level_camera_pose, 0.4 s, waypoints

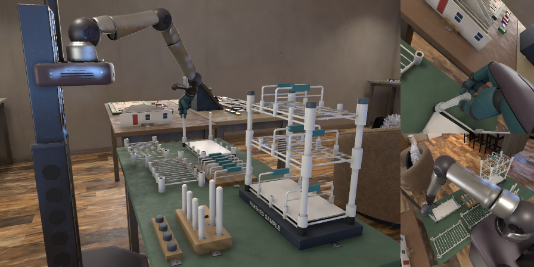R -96 299 1701, -2 100 1, -44 -1 90, 8, tips 14 35 124, 24 57 126, 5 58 125, -10 42 56, -22 42 51. Base. Camera 481, 0 23 97, 100 1 0
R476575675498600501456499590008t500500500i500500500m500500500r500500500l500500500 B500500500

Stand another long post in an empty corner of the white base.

R476575675498600501456498590007t500499500m500501500l501499501
